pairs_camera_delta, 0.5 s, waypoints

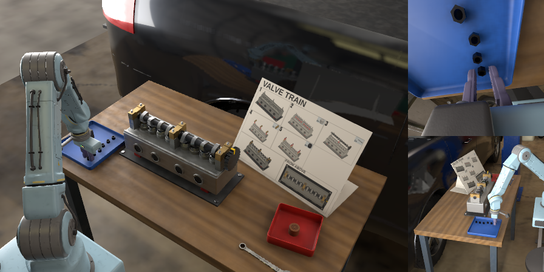R -428 69 1492, 1 77 64, 82 36 -44, 22. Base. Camera 1030, 0 -77 -64

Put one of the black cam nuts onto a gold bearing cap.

position x=+3 y=+1 z=-1 rotation rx=+0.1 ry=+0.0 rz=+0.0 | base forward=+0 left=+1 turn_left=+0.0
